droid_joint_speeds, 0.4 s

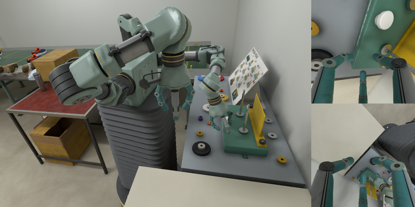R joints 154 55 -122 98 -106 137 57, 380 -359 403, 0 0 -100, -34 94 0, 52, tips 0 -34 146, 30 17 146, -29 17 146. L joints 95 9 -100 102 -140 98 124, 518 -33 99, 38 -1 -93, 49 85 19, 52, tips 0 34 147, 29 -17 146, -30 -17 147. Torso joints 357. Base. Camera 541 -806 736, -38 75 -54, 91 39 -10

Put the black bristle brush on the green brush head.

[0.00, 0.00, 0.00, 0.00, 0.00, 0.00, 0.00, 0.64, 0.000, 0.000, 0.000, 0.000, 0.000, 0.000, 0.000, 0.000, 0.000, -0.16, -0.38, 0.12, -0.39, 0.45, 0.13, -0.23, 0.63, 0.000, 0.000, 0.000, 0.000, 0.000, 0.000, 0.000, 0.000, 0.000, 0.000, 0.000, 0.000, 0.000]
